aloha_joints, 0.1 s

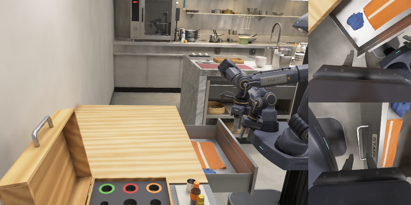R joints -8 54 57 132 -80 69 33, 265 13 810, 25 0 -97, 97 0 25, 38. L joints 11 12 21 97 -25 76 -24, 423 242 982, 0 0 -100, -65 -76 0, 34. Torso joints 425. Base. Camera 912 1321 1485, -8 -94 -33, -100 7 3
[0.198, 0.214, 0.369, 1.699, -0.434, 1.325, -0.412, 0.31, -0.148, 0.943, 0.997, 2.307, -1.391, 1.199, 0.575, 0.35, 0.425, 0.000, 0.000, 0.000]

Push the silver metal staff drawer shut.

[0.197, 0.212, 0.369, 1.702, -0.434, 1.324, -0.411, 0.31, -0.165, 0.954, 0.983, 2.315, -1.411, 1.195, 0.602, 0.35, 0.425, 0.000, 0.000, 0.000]
